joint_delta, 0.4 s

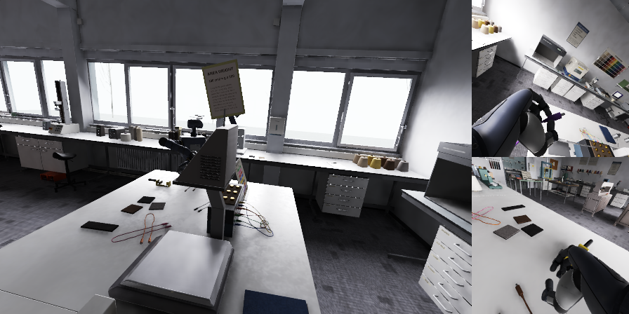R joints 111 33 -120 96 -110 99 -10, 605 -275 125, 46 -9 -88, -18 -98 0, 6, tips 17 32 107, 18 63 108, 6 43 74, -10 40 66, -21 39 60. L joints 150 58 -66 89 -106 112 -68, 389 372 673, 82 -43 -38, -43 -90 10, 1, tips 17 -35 106, 18 -57 108, 6 -45 62, -10 -43 56, -22 -42 51. Torso joints 722. Base. Camera 2285 -740 761, -83 50 -25, 50 86 7

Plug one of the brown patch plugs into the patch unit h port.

R360304520128575548563501t500500500i500500500m500501500r500500500l500500500 L501499501500501501500499t501492496i502508495m500500500r500500500l501501500 B500500500
